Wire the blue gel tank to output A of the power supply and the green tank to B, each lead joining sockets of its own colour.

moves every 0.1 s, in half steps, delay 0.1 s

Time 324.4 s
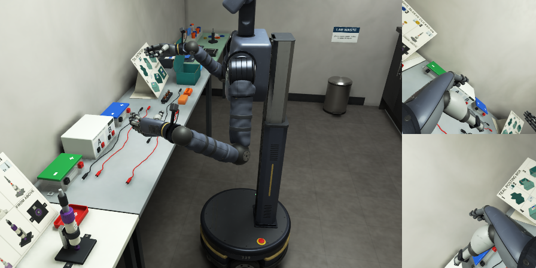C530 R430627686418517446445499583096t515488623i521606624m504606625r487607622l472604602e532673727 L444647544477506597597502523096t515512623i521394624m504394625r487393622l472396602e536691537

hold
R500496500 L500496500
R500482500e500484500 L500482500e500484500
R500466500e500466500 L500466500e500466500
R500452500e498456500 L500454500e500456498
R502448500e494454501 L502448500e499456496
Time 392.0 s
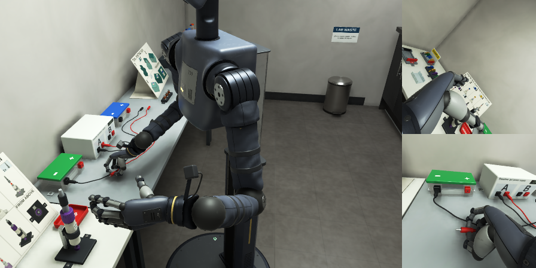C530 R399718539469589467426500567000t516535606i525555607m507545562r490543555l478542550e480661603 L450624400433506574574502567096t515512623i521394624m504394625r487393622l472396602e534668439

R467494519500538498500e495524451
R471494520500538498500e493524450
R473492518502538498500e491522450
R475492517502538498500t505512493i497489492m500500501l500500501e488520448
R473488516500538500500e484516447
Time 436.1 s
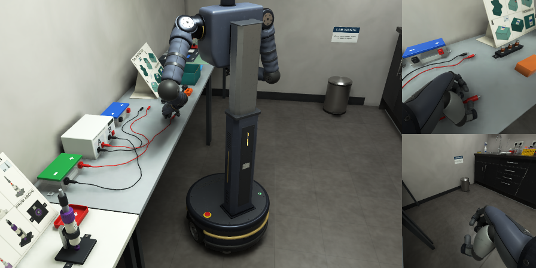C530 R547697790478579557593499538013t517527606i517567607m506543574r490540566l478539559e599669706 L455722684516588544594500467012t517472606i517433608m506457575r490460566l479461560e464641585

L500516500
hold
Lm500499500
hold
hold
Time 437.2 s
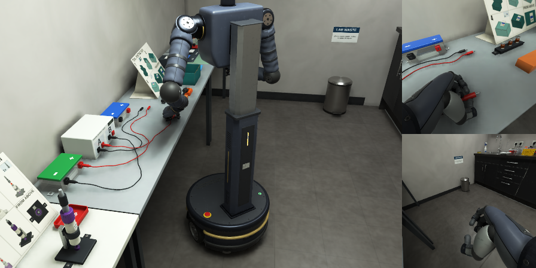C530 R547697790478579557593499538013t517527606i517567607m506543574r490540566l478539559e599669706 L455724684516588544594500466006t518468606i518438607m506456574r490460566l479461560e464642585

Lt499498500i500504500
Lt499497500i500504500
Lt500501500i500500501
Lt500498499i501503499m500500499r500500499l500500499
L500504498t500496498i501505498m500500497r500500497l501500497
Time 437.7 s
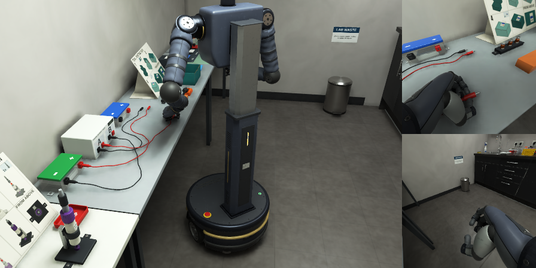C530 R547697790478579557593499538013t517527606i517567607m506543574r490540566l478539559e599669706 L455724684516588544594500466003t518467606i518442608m506456574r490460566l479461560e464642585

Lt500495498
Lm500500497r500500497l501499497
Lm500500497r500500497l501500497
Lm500500497r500500497l500500498
Lm500500497r500500497l500500498
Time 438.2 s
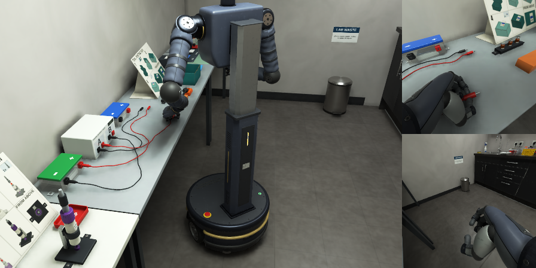C530 R547697790478579557593499538013t517527606i517567607m506543574r490540566l478539559e599669706 L455724684516588544594500466001t518466606i519443607m506456570r490460561l479461555e464642585

L500496498500498500500t501489495i502511494m500500497r500499498
L499486496t502480488i504519487m500500497l500499499
L493476493500492502500t503477486i505521485m500500497r500499498l500499499
L486472486501484504500t502481489i503517488m500500497l500499498
L479474479501474508500t502486492i503513491m500500497r500499497
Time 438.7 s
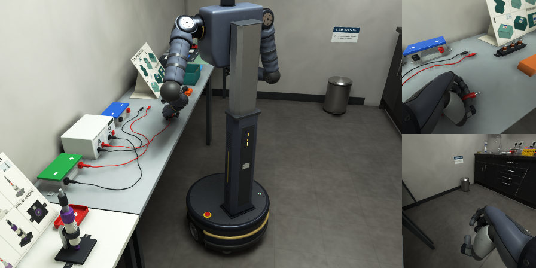C530 R547697790478579557593499538013t517527606i517567607m506543574r490540566l478539559e599669706 L454721683513588545596501471000t518465606i519444608m506456565r490459558l479460553e465641584

L470478471501468510500t501488494i502512493m500499498l500499498e546494489
L461484466501464510500t502487493i503513492r499499499e546496493
L455492463501464510500t502488493i501512492r499498499l500499499e547500497
L453496461499464510500e546504503
L452496458498462512500i502512493e542508506
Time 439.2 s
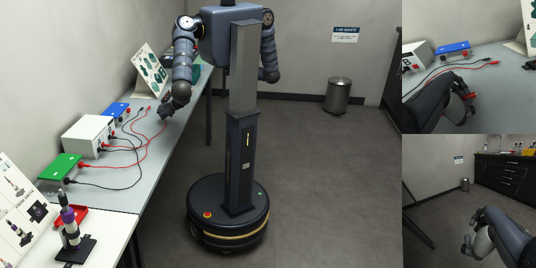C530 R547697790478579557593499538013t517527606i517567607m506543574r490540566l478539559e599669706 L443717675492588546600509500001t518465606i519444608m506455562r490457556l478458551e476639582

L452496458498462512500
L451498460497464510500
L449498460495464509500
L450496458495462509500e523518520
L450496456495462509500e519520521
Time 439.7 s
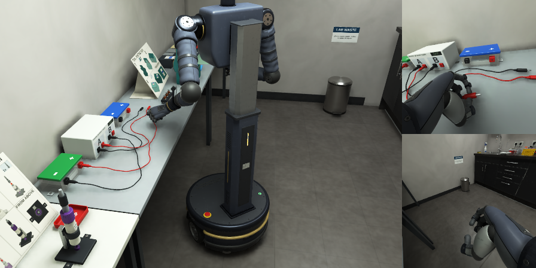C530 R547697790478579557593499538013t517527606i517567607m506543574r490540566l478539559e599669706 L429716663469588536592519533001t517465606i524444608m506455562r490457556l478458550e486642584

L450496456495464509500e517522523
L450496454493464509500t503487493e515524524
L450494454493462509500e510526528
L450494452493462507500t504487493e493526523
L452494453491464507500e477522519
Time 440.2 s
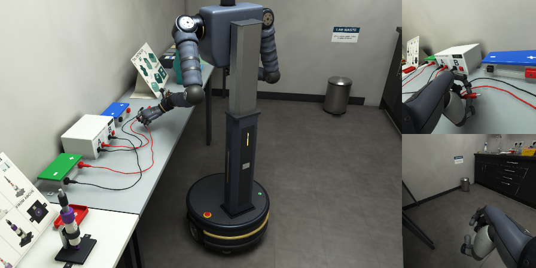C530 R547697790478579557593499538013t517527606i517567607m506543574r490540566l478539559e599668706 L415714650452586518574528561000t517465606i524444608m506455562r490457556l478458550e490648590

L453494451491464507500e473522520
L453494449491462507500t504484491i498514490e482524526
L455496447491462505500t504487493i498512492e487526530
L457498449489464504500e485526534
L459500449489464504500i502511494e481528536
